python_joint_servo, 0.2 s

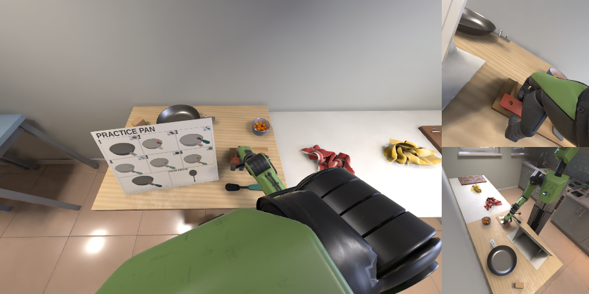R joints -21 17 126 -68 35, 375 -234 8, 6 9 -99, 93 -37 2, 25, tips 16 19 107, 16 75 107, 6 43 74, -10 40 66. Torso joints 792. Base. Head -22 59. Camera 113 -26 672, 48 -20 -85, -38 -92 0
arm.servo_j([-0.365, 0.288, 2.194, -1.189, 0.609])
arm.gripper.move(0.025)
arm.move_thumb(0.016, 0.019, 0.107)
arm.move_index(0.016, 0.075, 0.107)
arm.move_middle(0.006, 0.043, 0.074)
arm.move_ring(-0.010, 0.040, 0.066)
torso.move(0.792)
base.move(0.000, 0.000, 0.000)
head.move(-0.391, 1.025)

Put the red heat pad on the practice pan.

arm.servo_j([-0.367, 0.287, 2.193, -1.188, 0.608])
arm.gripper.move(0.024)
arm.move_thumb(0.016, 0.021, 0.107)
arm.move_index(0.017, 0.072, 0.107)
